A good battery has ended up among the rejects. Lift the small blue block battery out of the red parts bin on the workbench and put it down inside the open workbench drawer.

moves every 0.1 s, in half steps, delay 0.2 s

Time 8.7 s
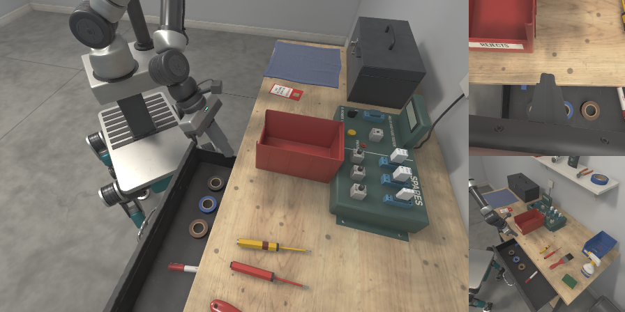C552 R496640361545587480461500408000e463524443

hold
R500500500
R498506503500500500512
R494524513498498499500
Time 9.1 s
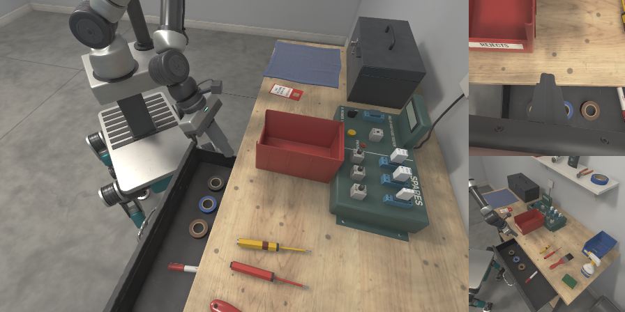C552 R496640361546587481461500408000e463524443

R492548528499494497524
R488576542499490494500
R487596551497488493513
R488610552497488493500e555582492
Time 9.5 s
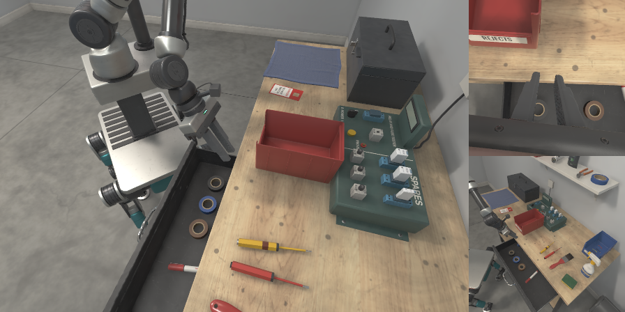C552 R495648365548586482464500407024e466527443

R495612549497490493504e555592492
R501608539e549594493
R510598530e540586497
R516578515e530570498
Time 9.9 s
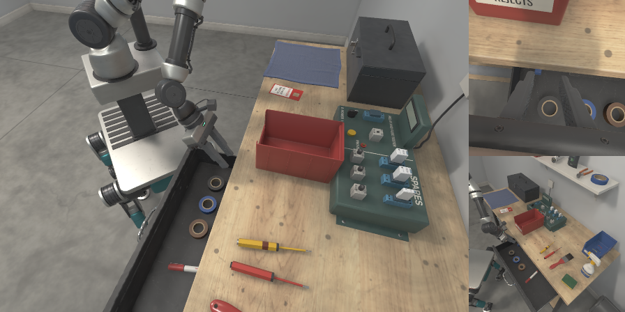C552 R494667374552584483470500405041e476543442

R517556506
R512530500
hold
hold
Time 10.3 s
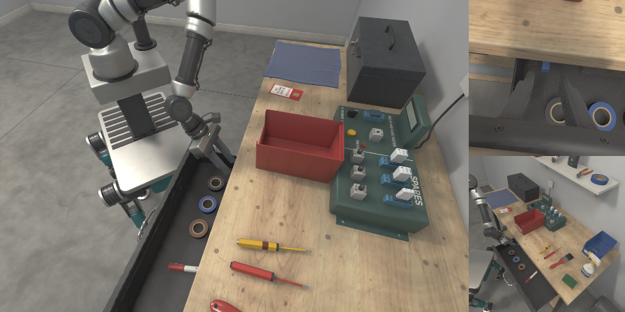C552 R497679375552584483470500405041e480553442

R500500500
hold
R503506499
R514520497
R525538494
R534554491e511546486
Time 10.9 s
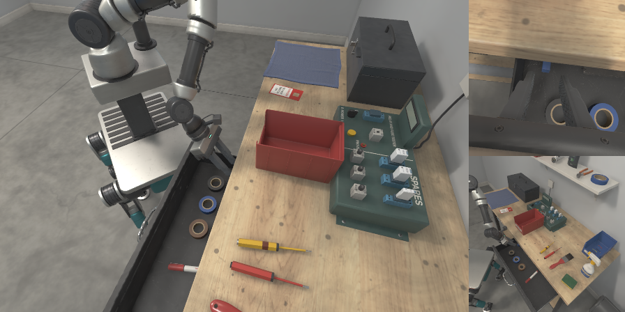C552 R497679375552584483470500405041e481554442

R536560487502500501500
R535556489
R530546490
R523536493
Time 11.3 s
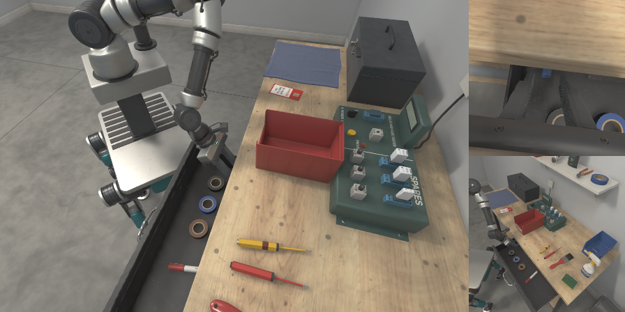C552 R503689374552584484470500405041e483563439

R517526496
R509514496
hold
hold
